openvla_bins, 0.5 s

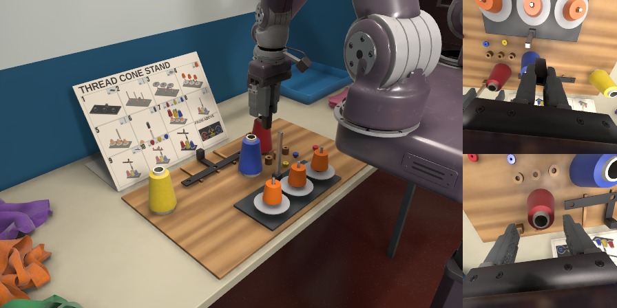R 94 -137 1164, 1 85 52, -71 38 -60, 70. L 89 -111 959, -1 85 53, -77 33 -54, 18. Base. Camera 656, 0 -85 -53

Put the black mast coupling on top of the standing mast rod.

128 128 128 128 128 128 190 152 127 127 127 116 122 1 128 128 128
